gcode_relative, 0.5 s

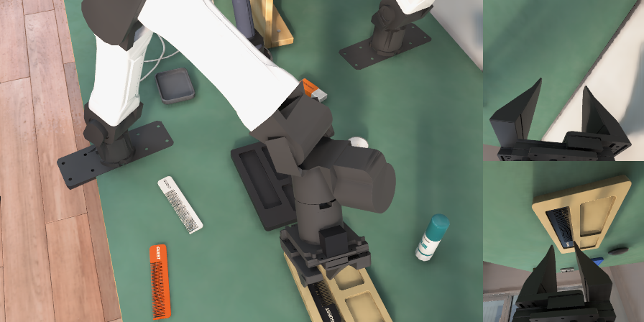R 447 -137 841, 51 -11 -86, 19 98 -1, 36. L 397 299 927, 1 1 -100, -4 100 1, 75. Camera 705 -390 1537, -55 29 -78, 48 88 -1

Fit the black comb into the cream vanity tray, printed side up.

T1 G91 G1 X-25.6 Y7.0 Z61.2 A0.6 B-0.6 C-0.1 S35.9
